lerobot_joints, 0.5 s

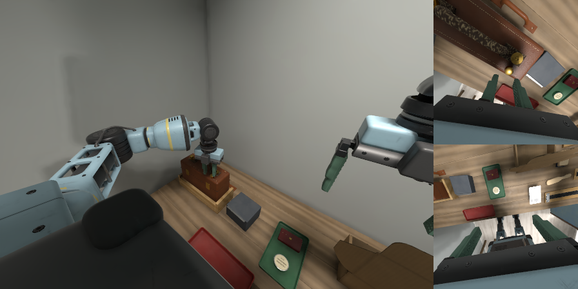R joints 126 20 -81 98 -63 103 -96, 360 -44 468, 0 0 -100, 0 -100 0, 110. L joints 91 63 -82 98 87 -91 51, 458 382 224, 0 -1 -100, 29 -96 1, 32. Torso joints 509. Base. Camera 95 56 657, 67 53 -51, 62 -78 0
{"right_j1.pos": 125.6, "right_j2.pos": 19.7, "right_j3.pos": -81.4, "right_j4.pos": 98.4, "right_j5.pos": -62.6, "right_j6.pos": 102.5, "right_j7.pos": -96.3, "right_grip.pos": 100, "left_j1.pos": 91.0, "left_j2.pos": 62.9, "left_j3.pos": -81.7, "left_j4.pos": 98.0, "left_j5.pos": 86.7, "left_j6.pos": -90.9, "left_j7.pos": 51.4, "left_grip.pos": 29, "t1.pos": 508.6, "forward.pos": 0.0, "left.pos": 0.0, "turn_left.pos": 0.0}

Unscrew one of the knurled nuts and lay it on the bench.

{"right_j1.pos": 125.7, "right_j2.pos": 19.7, "right_j3.pos": -81.3, "right_j4.pos": 98.4, "right_j5.pos": -62.6, "right_j6.pos": 102.6, "right_j7.pos": -96.3, "right_grip.pos": 100, "left_j1.pos": 88.6, "left_j2.pos": 60.4, "left_j3.pos": -81.9, "left_j4.pos": 94.1, "left_j5.pos": 84.6, "left_j6.pos": -88.6, "left_j7.pos": 30.7, "left_grip.pos": 29, "t1.pos": 508.3, "forward.pos": -0.1, "left.pos": 0.0, "turn_left.pos": 0.0}
